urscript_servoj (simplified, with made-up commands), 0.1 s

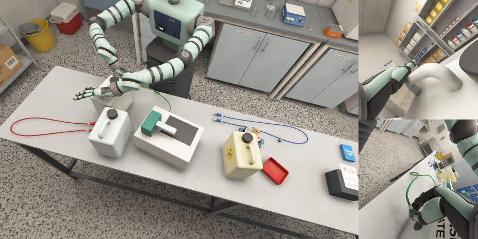R joints 78 36 -57 83 114 -74 -30, 541 9 64, 24 5 -97, -19 98 0, 9, tips 16 31 104, 21 52 106, 9 52 105. L joints 92 27 -61 37 117 -40 -19, 751 18 158, 31 -33 -89, -65 61 -45, 26, tips 50 -86 63, 23 -121 81, 4 -129 86. Torso joints 237. Base. Camera 1040 527 853, -50 -18 -85, -48 87 11
right: servoj([1.3631, 0.6279, -0.9884, 1.4419, 1.9941, -1.2935, -0.5186])
right: rq_move(227)
right: set_thumb([0.016, 0.031, 0.104])
right: set_index([0.021, 0.052, 0.106])
right: set_middle([0.009, 0.052, 0.105])
left: servoj([1.5981, 0.4642, -1.0567, 0.6450, 2.0360, -0.6976, -0.3388])
left: rq_move(172)
left: set_thumb([0.050, -0.086, 0.063])
left: set_index([0.023, -0.121, 0.081])
left: set_middle([0.004, -0.129, 0.086])
set_torso([0.237])
set_base([0.000, 0.000, 0.0000])

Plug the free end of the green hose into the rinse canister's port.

right: servoj([1.3742, 0.6794, -0.9900, 1.5580, 1.9879, -1.2922, -0.4299])
right: rq_move(225)
right: set_thumb([0.016, 0.030, 0.104])
right: set_index([0.020, 0.052, 0.106])
right: set_middle([0.009, 0.053, 0.105])
left: servoj([1.6000, 0.4762, -1.0612, 0.6670, 2.0254, -0.6895, -0.3248])
left: rq_move(174)
left: set_thumb([0.048, -0.087, 0.063])
left: set_middle([0.003, -0.129, 0.085])
set_base([0.000, 0.000, 0.0001])
